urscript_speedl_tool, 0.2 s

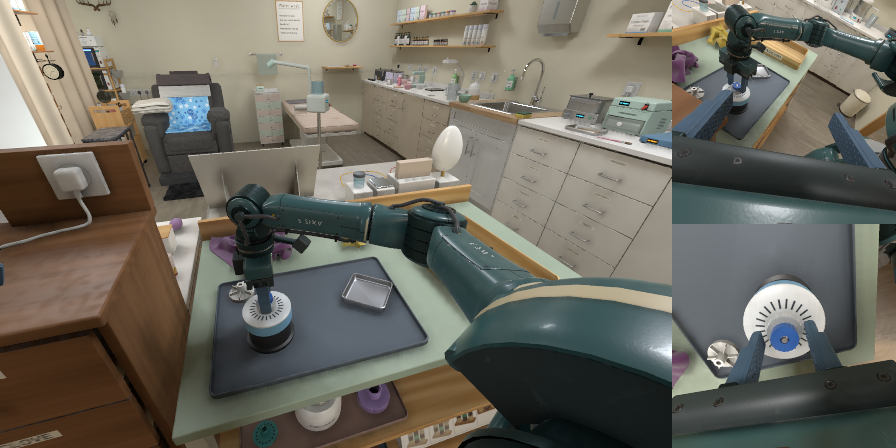R -144 440 442, 1 100 -1, 22 -1 -97, 46. L -300 183 171, 76 35 54, 61 -10 -79, 110. Base. Camera 1355, 0 51 86, 100 0 0

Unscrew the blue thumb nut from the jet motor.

speedl(in_tool([0.000, 0.001, -0.002, 0.04, 0.01, 0.00]), a=5) # right
rq_move(240) # right
speedl(in_tool([0.000, 0.000, 0.000, 0.00, 0.00, 0.00]), a=5) # left
rq_move(0) # left
set_base([0.000, 0.000, 0.00])
